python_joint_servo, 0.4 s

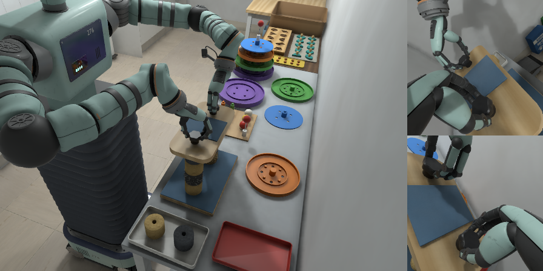R joints 79 58 -69 118 82 -82 85, 480 -104 266, -1 -1 -100, 94 34 -1, 28, tips 12 20 104, 20 62 105, 3 61 105. L joints 75 45 -58 90 123 -78 -10, 489 46 267, 0 1 -100, -5 100 1, 28, tips 11 -17 104, 17 -59 105, 3 -58 104. Torso joints 315. Base. Camera 672 -655 787, -21 71 -67, 95 32 4
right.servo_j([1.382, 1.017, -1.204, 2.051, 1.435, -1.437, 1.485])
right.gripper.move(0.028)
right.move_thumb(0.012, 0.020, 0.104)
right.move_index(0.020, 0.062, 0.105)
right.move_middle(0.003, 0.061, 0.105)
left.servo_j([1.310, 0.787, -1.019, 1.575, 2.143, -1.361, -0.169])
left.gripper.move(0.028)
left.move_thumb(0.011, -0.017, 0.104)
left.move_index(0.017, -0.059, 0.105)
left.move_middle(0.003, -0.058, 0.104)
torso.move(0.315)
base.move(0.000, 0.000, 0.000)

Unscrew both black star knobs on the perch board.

right.servo_j([1.255, 1.005, -1.034, 1.769, 2.057, -1.228, -0.021])
right.gripper.move(0.014)
right.move_thumb(0.015, 0.035, 0.100)
right.move_index(0.017, 0.049, 0.103)
right.move_middle(0.003, 0.055, 0.103)
left.servo_j([1.445, 0.878, -1.240, 1.922, 1.459, -1.308, 1.256])
left.gripper.move(0.015)
left.move_thumb(0.015, -0.029, 0.102)
left.move_index(0.017, -0.051, 0.104)
left.move_middle(0.003, -0.057, 0.104)
